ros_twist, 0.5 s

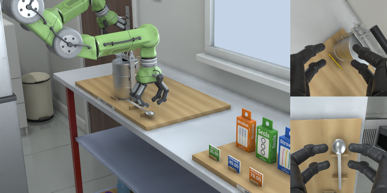R 399 -191 70, 0 0 -100, -100 -1 0, 34, tips 18 -25 131, 18 25 131, -18 25 131, -18 -25 131. L 552 357 208, 54 18 -82, 70 -64 32, 53, tips 19 34 147, 18 -34 147, -18 -34 147, -18 35 147. Base. Camera -409 -1628 678, 45 83 -33, 87 -49 -4

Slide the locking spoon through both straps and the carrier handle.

right_twist: {linear: {x: 0.000, y: 0.002, z: -0.057}, angular: {x: 0.00, y: 0.00, z: 0.00}}
right_gripper: {position: 0.034}
right_thumb: {thumb_x: 0.000, thumb_y: 0.000, thumb_z: 0.000}
right_index: {index_x: 0.000, index_y: 0.000, index_z: 0.000}
right_middle: {middle_x: 0.000, middle_y: 0.000, middle_z: 0.000}
right_ring: {ring_x: 0.000, ring_y: 0.000, ring_z: 0.000}
left_twist: {linear: {x: 0.000, y: 0.000, z: 0.000}, angular: {x: 0.00, y: 0.00, z: 0.00}}
left_gripper: {position: 0.052}
left_thumb: {thumb_x: 0.000, thumb_y: 0.000, thumb_z: 0.000}
left_index: {index_x: 0.000, index_y: 0.000, index_z: 0.000}
left_middle: {middle_x: 0.000, middle_y: 0.000, middle_z: 0.000}
left_ring: {ring_x: 0.000, ring_y: 0.000, ring_z: 0.000}
cmd_vel: {linear: {x: 0.000, y: 0.000}, angular: {z: 0.000}}
